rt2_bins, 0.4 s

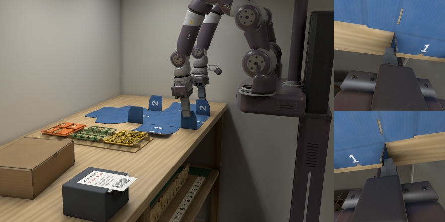R 332 -120 69, -12 5 -99, 0 -100 -5, 0. L 334 141 68, -13 -6 -99, 1 -100 6, 0. Base. Camera -68 1620 447, 30 -92 -23, -95 -32 2

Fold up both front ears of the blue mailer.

0 127 156 110 133 124 128 254 128 100 110 123 122 129 255 128 128 128
